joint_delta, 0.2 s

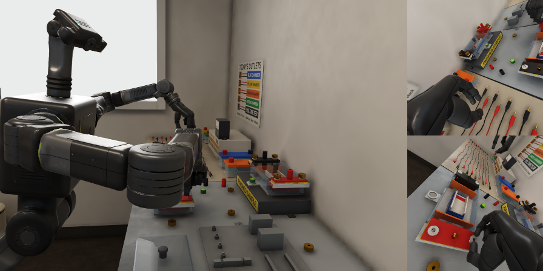R joints 93 38 -90 116 84 -52 4, 405 -8 76, 0 0 -100, 25 97 0, 5, tips 18 32 107, 18 60 109, 7 45 64, -10 42 58, -22 41 52. L joints 59 93 -37 107 106 -68 -16, 417 431 192, 0 0 -100, -86 50 0, 15, tips 15 -32 124, 24 -62 126, 6 -62 125, -10 -40 66, -22 -39 60. Torso joints 219. Base. Camera 326 -903 442, 13 97 -19, 99 -13 3

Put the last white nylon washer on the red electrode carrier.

R498497497499492501502495t500503498i501495498m500500500r500500500l500500500 L500500500500500500500501t500500500i500500500m500500500r500500500l500500499 B500500500
